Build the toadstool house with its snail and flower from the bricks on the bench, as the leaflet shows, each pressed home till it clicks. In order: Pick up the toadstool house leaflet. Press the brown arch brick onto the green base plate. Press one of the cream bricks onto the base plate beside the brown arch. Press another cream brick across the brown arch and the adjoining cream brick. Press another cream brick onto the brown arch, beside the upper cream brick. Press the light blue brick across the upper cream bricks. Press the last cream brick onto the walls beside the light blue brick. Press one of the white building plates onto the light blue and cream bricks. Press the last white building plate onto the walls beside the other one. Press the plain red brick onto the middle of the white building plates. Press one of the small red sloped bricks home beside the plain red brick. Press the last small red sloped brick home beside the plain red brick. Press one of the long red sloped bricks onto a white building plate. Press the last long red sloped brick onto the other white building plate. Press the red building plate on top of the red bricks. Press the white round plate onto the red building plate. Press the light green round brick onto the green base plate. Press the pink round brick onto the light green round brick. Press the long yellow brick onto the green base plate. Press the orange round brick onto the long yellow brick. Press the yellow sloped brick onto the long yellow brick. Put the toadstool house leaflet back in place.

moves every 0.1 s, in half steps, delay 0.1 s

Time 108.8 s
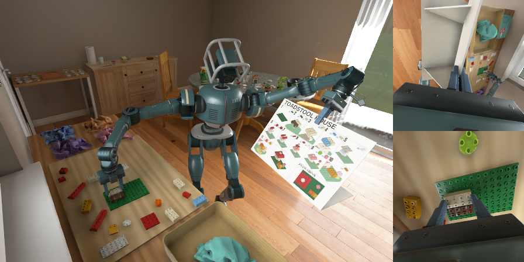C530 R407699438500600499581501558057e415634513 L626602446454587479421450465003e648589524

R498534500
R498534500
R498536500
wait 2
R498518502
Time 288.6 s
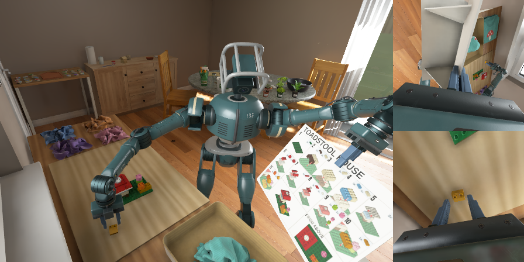C530 R420696391500600500591500541041e438638464 L609603378451587492414450486003e652587448

hold
hold
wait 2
R500512500
R500522500
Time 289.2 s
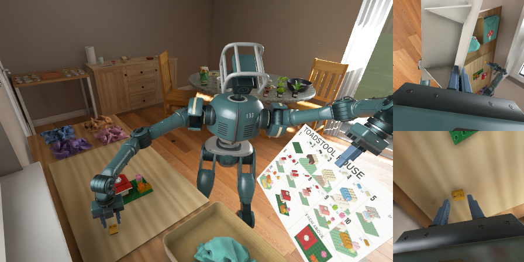C530 R420696391500600500591500541041e438638464 L609603378451587492414450486003e652587448

R500524502
R500520502500500500492
R500514500
R500508498
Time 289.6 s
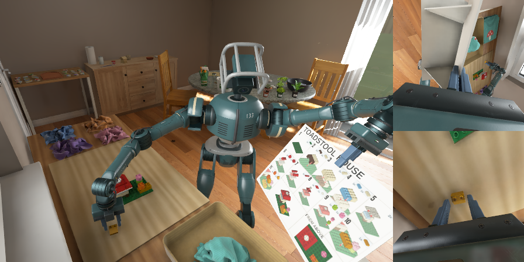C530 R420700391500600500591500541037e439640464 L609603378451587492414450486003e652587448

R500504500
hold
R500500500500500500480
hold
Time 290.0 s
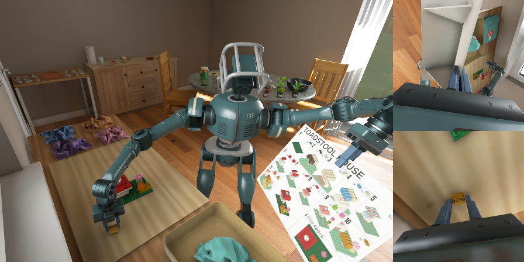C530 R420702391500600500591500541033e439640464 L609603378451587492414450486003e652587448

hold
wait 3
R500500502500500500510
R500500502500500500507
hold
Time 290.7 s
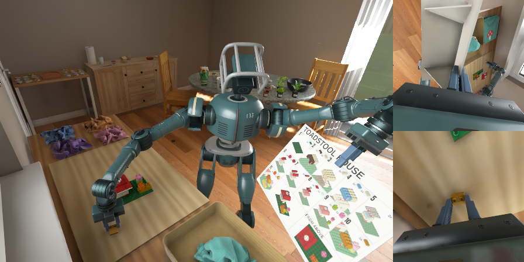C530 R420702391500600500591500541032e439640464 L609603378451587492414450486003e652587448

R500500500
hold
R500498500
R500498500500500500476
R500498500
hold
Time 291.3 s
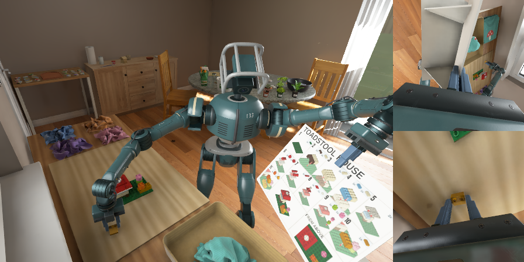C530 R420701391500600500591500541031e439640464 L609603378451587492414450486003e652587448

hold
hold
hold
R500482500
R502460504500496500500
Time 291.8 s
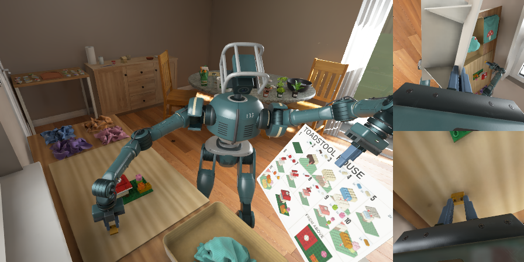C530 R421701391500600500591500541024e439639464 L609603378451587492414450486003e652588448

R508442520500482498500
R517438544500462498500
R524452565500444500500
R530470579500434500500
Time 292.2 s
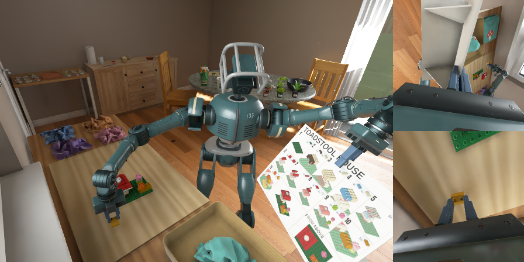C530 R422691395500600500585500553024e434636470 L609603378451587492414450486003e652588448

R534484585502428498500
R534490587502426498500
R534492587502424498500
R534490587500424498500
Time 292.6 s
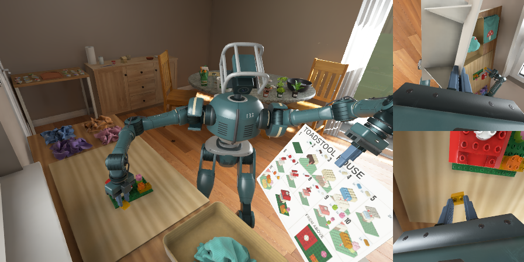C530 R429686412499600500549500587024e425634488 L609603378451587492414450486003e652587448

R534490585500426498500
R534492585502426498500
R534492585502426500500
R534492585502428500500
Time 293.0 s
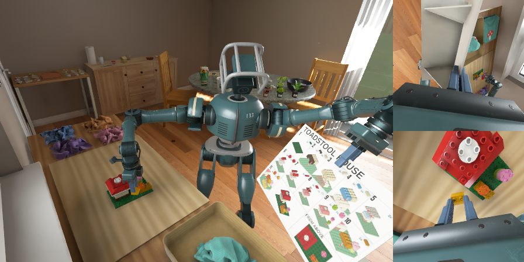C530 R436684431500600500497500600024e421631505 L609603378451587492414450486003e652587448

R530496577502434498500
R526502567502442498500
R519510548500456498500
R513516532500472498500
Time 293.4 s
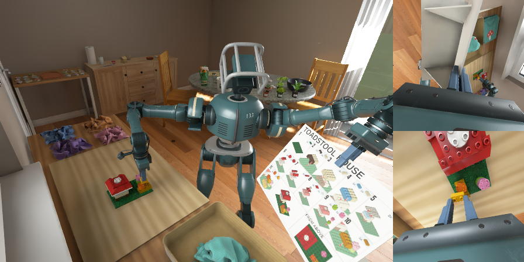C530 R443683448500600500447500585024e421626521 L609603378451587492414450486003e652587448

R506516516500486500500
R502514506
R500508500
hold
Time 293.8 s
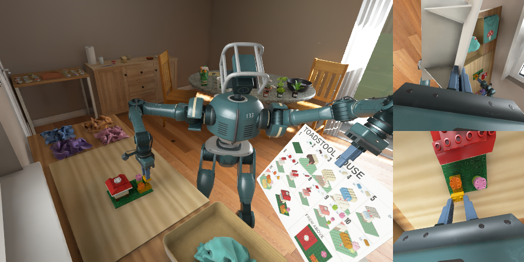C530 R444686451500600500439500579024e421625523 L609603378451587492414450486003e652587448

R500502500
hold
hold
hold
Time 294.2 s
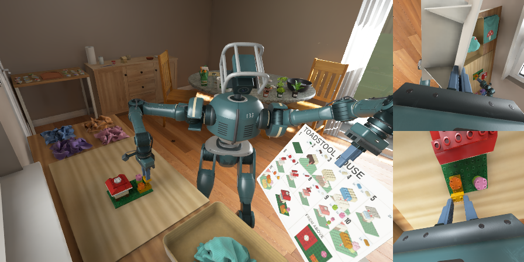C530 R444687451500600500439500580024e421626523 L609603378451587492414450486003e652587448

R498508500
R498518500
R500522500
R500520500
R498518498
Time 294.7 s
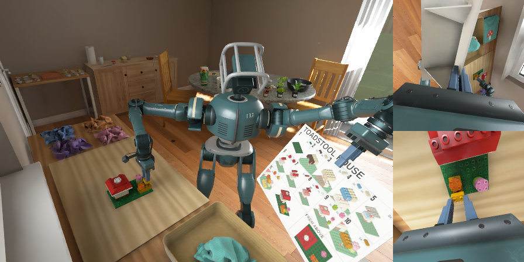C530 R444690451500600500439500580024e421626523 L609603378451587492414450486003e652587448

R496516496
R498512498
R500510502
R500506502
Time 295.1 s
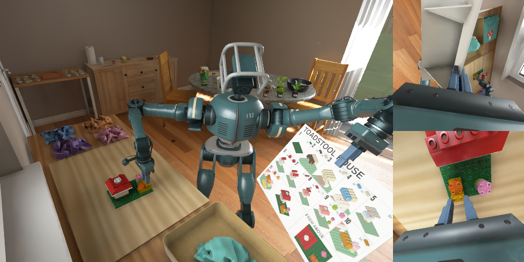C530 R443693451500600500439500580024e421626522 L609603378451587492414450486003e652587448

R496504500
R498502498
R500504498
R502508500
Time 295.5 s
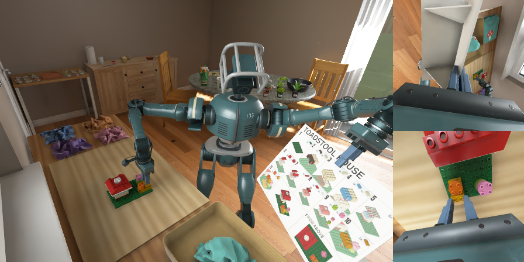C530 R443694451500600500440500580024e421626522 L609603378451587492414450486003e652587448

R500516500
R502518502
R502516502
R502516502500500498500
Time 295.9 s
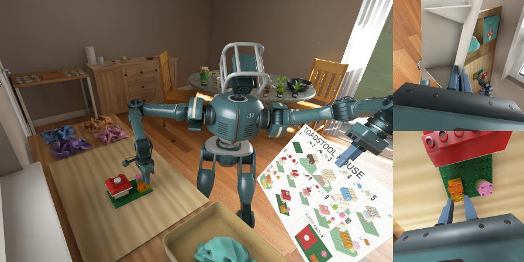C530 R443695451499600499440500580024e421626522 L609603378451587492415450486003e652587448

hold
hold
hold
R502520502
R502522502
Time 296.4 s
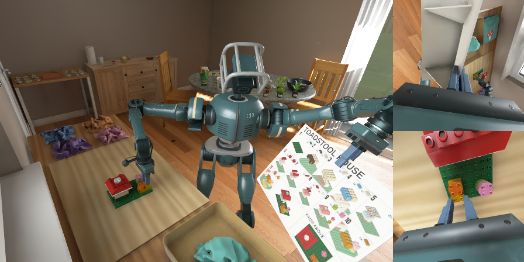C530 R443695451499600499440501580024e421626522 L609603378451587492415450486003e652588448

R502524502
R500524500
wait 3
R500512500
R500502500502500498510
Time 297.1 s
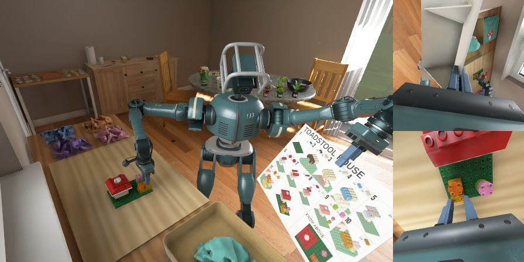C530 R443695451499600499440501580024e421626522 L609603378451587492415450486003e652588448

R500500500
R500500500500500500500
hold
hold
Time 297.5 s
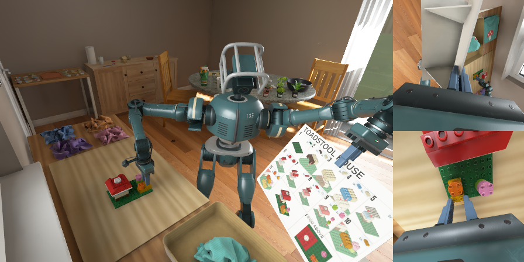C530 R443695451500600500440500580024e421626522 L609603378451587492414450486003e652588448

hold
hold
hold
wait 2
R500482500
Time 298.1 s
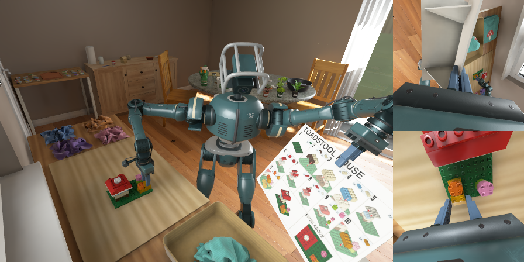C530 R443695451500600500440500580034e421626522 L609603378451587492414450486003e652587448

R502462500500500500540
R502436502500500500540
R506418504500500500540
R528408517500500500540
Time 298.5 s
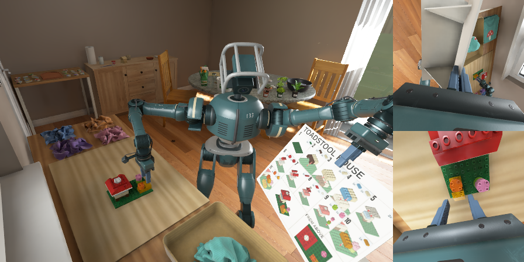C530 R443687451500600499440500580048e421625523 L609603378451587492414450486003e652587448

R549414531500500500540
R563438542500500500540e500502508
R567464544502500500535e498506504
R555482535
